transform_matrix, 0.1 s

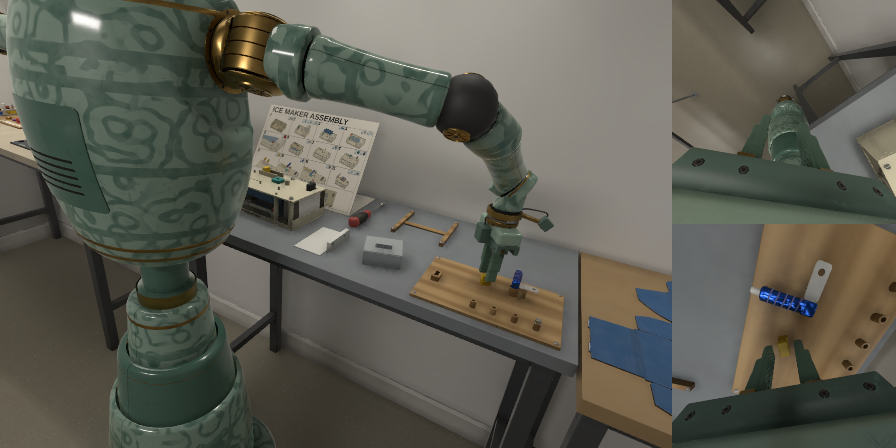R 366 -612 900, 0 0 -100, -86 -52 0, 28. L 254 387 1023, 0 0 -100, 61 -79 0, 38. Base. Camera -461 -666 1332, 80 43 -42, 50 -86 7
right matrix: 0.516 -0.857 -0.001 0.366 -0.857 -0.516 -0.001 -0.612 0.000 0.002 -1.000 0.900; gripper: 0.028
left matrix: 0.794 0.608 0.001 0.254 0.608 -0.794 -0.002 0.387 -0.001 0.002 -1.000 1.023; gripper: 0.038
base: 0.000 0.000 0.000

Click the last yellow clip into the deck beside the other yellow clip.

right matrix: 0.515 -0.857 0.001 0.367 -0.857 -0.515 -0.002 -0.613 0.002 0.000 -1.000 0.895
left matrix: 0.794 0.608 0.000 0.254 0.608 -0.794 -0.002 0.387 -0.001 0.002 -1.000 1.023
